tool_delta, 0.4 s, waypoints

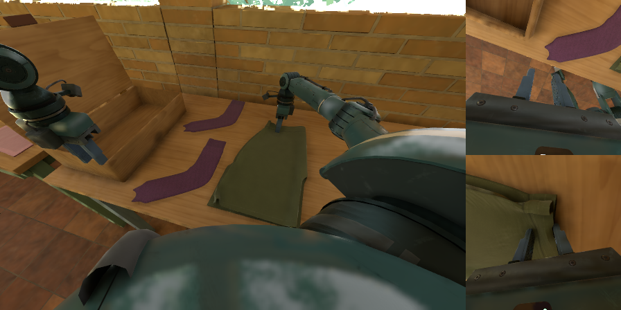R 215 462 592, -3 99 -11, 27 12 96, 35. L -344 290 250, 0 100 0, 99 0 -13, 32. Base. Head -30 48. Camera 477, 0 74 67, 100 0 0

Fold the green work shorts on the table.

R500494503500500500488 L500500500 B500500500
